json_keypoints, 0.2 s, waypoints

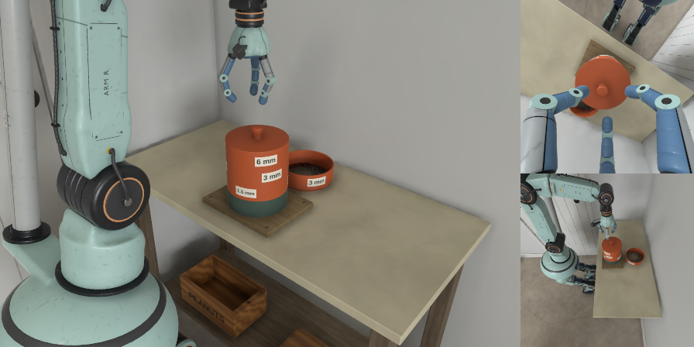R 345 11 308, -3 -1 -100, 0 100 -1, 60, tips 0 -38 146, 33 19 146, -33 19 147. Base. Camera -350 -652 655, 64 58 -50, 67 -74 0
{"arm": {"points": [347.9, 13.1, 427.8, 344.7, -28.3, 308.4, 344.7, 51.3, 307.3], "thumb": [0.0, -37.8, 146.5], "index": [32.8, 19.1, 146.4], "middle": [-32.6, 18.8, 146.7]}, "base": [0.0, 0.0, 0.000]}

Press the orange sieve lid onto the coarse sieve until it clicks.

{"done": true}
